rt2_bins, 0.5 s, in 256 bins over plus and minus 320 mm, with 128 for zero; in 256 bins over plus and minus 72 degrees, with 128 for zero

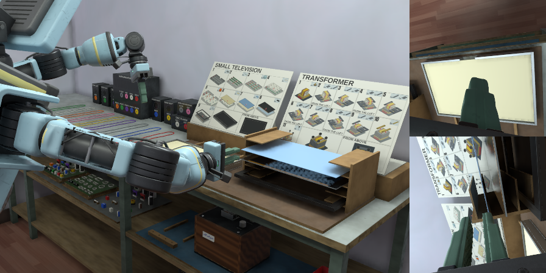R 661 -406 934, 100 -1 0, 0 0 -100, 14. L 633 9 1046, -8 -32 -94, 40 86 -33, 0. Base. Camera -333 -1208 1353, 70 66 -28, 69 -72 3

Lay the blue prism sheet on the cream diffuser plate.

0 136 85 141 128 128 128 222 128 128 128 128 128 128 254 128 128 128
